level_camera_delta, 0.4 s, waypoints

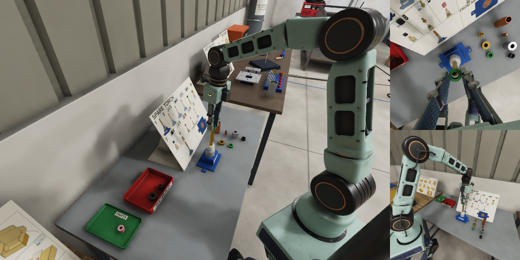R 91 497 675, 0 100 0, 62 0 78, 27. Base. Camera 721, 2 62 78, 100 -3 0

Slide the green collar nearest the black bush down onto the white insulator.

R500507499500500500495 B500500500
